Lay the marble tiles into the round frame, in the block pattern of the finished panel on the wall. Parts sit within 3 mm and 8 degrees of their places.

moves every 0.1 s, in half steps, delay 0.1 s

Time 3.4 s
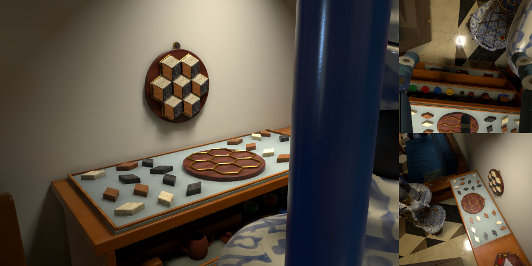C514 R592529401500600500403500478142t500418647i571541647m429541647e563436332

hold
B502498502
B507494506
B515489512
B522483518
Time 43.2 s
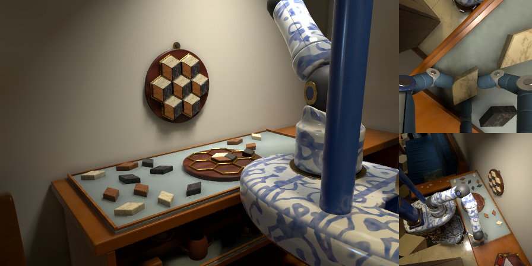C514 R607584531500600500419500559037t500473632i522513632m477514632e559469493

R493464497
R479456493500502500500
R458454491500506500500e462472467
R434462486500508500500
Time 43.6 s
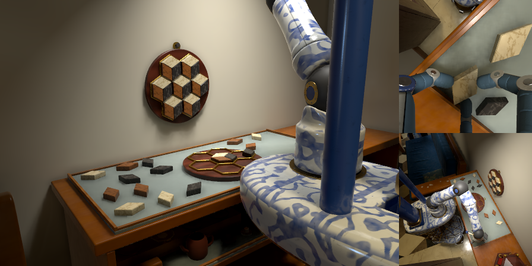C514 R605578530500600500419500559037t500473633i522513632m477514632e557464489

R413478481500510500500
R401490478498512499500
R394496478498512499500e437486454
R393500477500512500500e439490453
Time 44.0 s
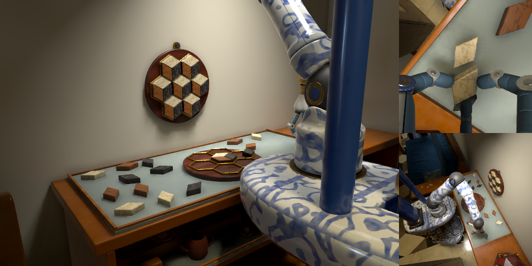C514 R588572526500600500424500565037t500473633i522513632m477514632e546458479

R393500475499512502500e444490453
R393500475499512502500
R395500476499512502500
R395500476500512500500i498496498m503496498
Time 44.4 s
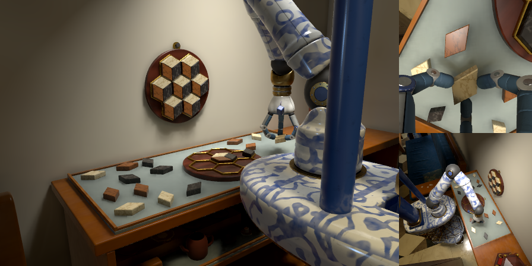C514 R565572521500600500430500572037t500473633i522513632m477514632e533456468

R395498476500512500500e452504450
R402502476499512502500e454510455
R411506480499512502500
R431508484499510502500
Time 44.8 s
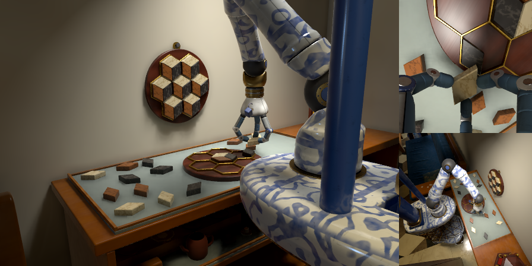C514 R542573516501600500437500578037t500473633i522513632m477514632e523457458

R451508488499508502500
R472506495
R490504498
hold
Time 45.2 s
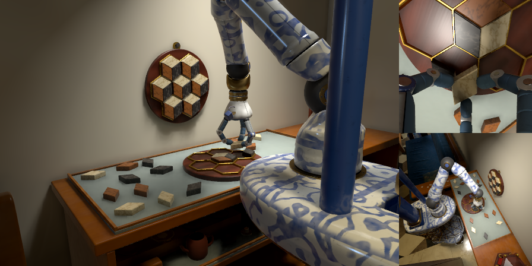C514 R531574514500600500442500582037t500473633i522513632m478514632e518459454

hold
R500498500
R498498499502504501500i498497499m502495499
R498498499503510503500
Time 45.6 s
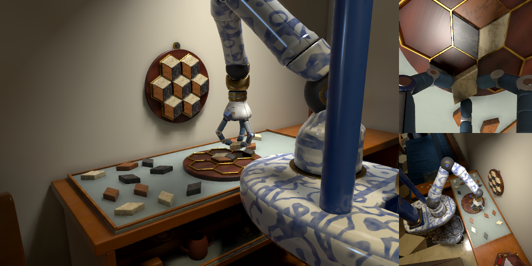C514 R531575514500600500443500582037t500473633i522513632m477514632e518459454

R499504497503510503500
R500510500
R500512500
R500512500
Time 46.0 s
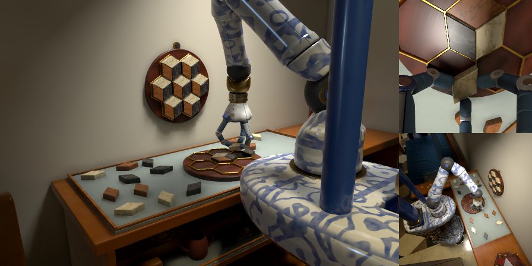C514 R530576514498600502447498585037t500473633i522513632m477514633e518459453

R502510501500502500500
R506508502
R506508500t500502499i499498499m501498499
Rt500499500i499500500m500499500
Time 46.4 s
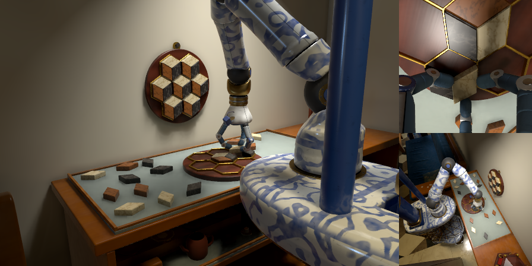C514 R531578514498600502448498585037t500473633i522513632m477514633e518460455

R502502501i501501500m499500500
Rt500498500m498500500
Rt500496500i505503500m495503500
R500496500m496502500
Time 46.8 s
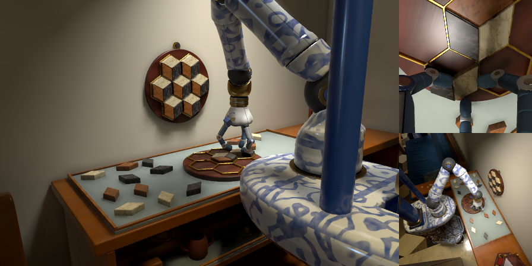C514 R531579514499600502448498585039t500472633i523513633m476514633e518460456

R500490500
R501480498
R501480498m500500499
hold
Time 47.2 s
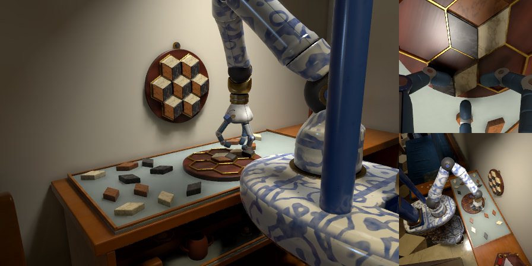C514 R531576514498600502448497585047t500469633i527516633m473516633e519459455

hold
hold
R500492520
R500486541e490516518
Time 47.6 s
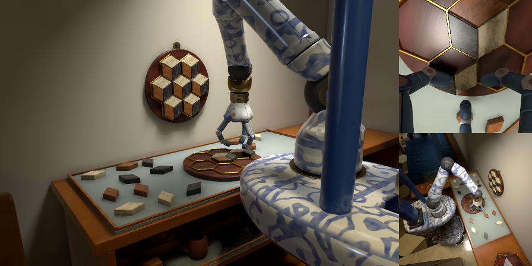C514 R531575514498600502448498585047t500468633i527516633m473516632e519458454

R501486565500502500500
R500490582498502499500
R504494590498502499500
R504498590500502500500
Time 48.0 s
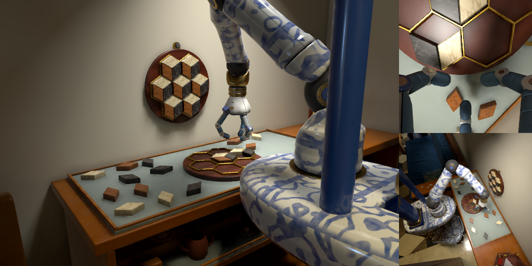C514 R532572529499600501449499586047t500468633i527516633m473516632e517464461

R504500590500504500500
R503502588e505552561
R501510581500502500500
R501518570
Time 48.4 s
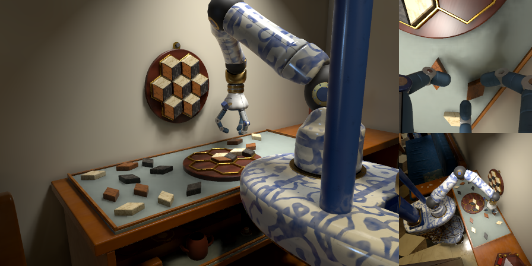C514 R533573549500600500450500587047t500468633i527516633m473516632e518474475

R503522551502502501500
R501520533502502501500
R500510515
hold
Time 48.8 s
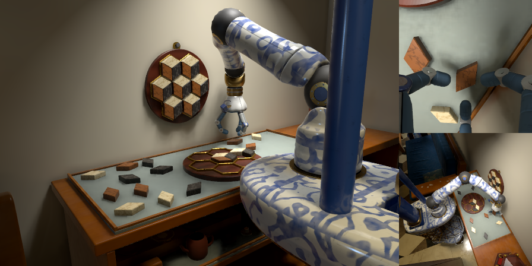C514 R533577558500600499452501587047t500468633i527516633m473516632e521483484

R500500500
hold
R500502500
R502514501500506500500
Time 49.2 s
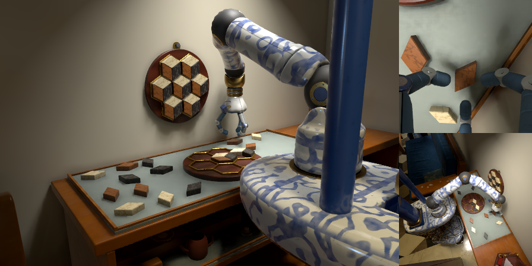C514 R533577559500600500452500587047t500468633i527516633m473516632e521484485

R503528503500510500500
R503532503500508500500
R502528501
R500520500
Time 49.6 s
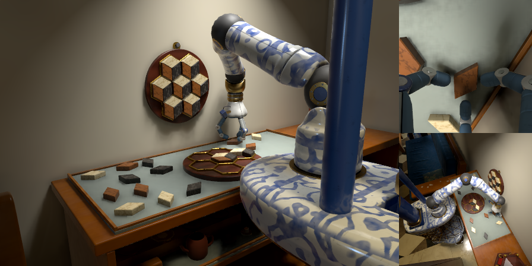C514 R533582559500600500456500590047t500468633i527516633m473516632e521486486

R500512500
R500506500
hold
hold
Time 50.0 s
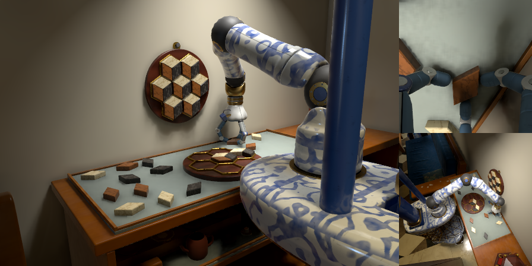C514 R533585559500600500456500590047t500468633i527516633m473516632e521488487

Rt500502500i498499500m502499500
Rt500504500i496497500m504498500
hold
Rt500503500i496497500m504498500
Rt500501500i499500500m504497500
Rt500502499i498499499m501499499
